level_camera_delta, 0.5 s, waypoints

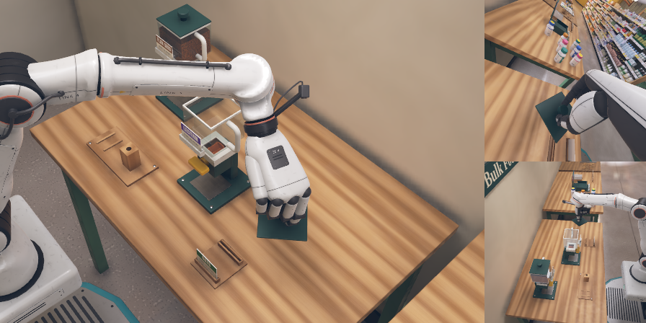R 100 964 708, 0 100 1, 42 1 -91, 12, tips 21 43 176, 22 88 178, 9 64 89, -14 60 80, -31 59 73. Base. Camera 1169, 1 75 66, 100 -1 0

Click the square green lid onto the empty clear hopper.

R413374622500447501488t501515495i502485496m500500500r499500500l501499500 B500500500
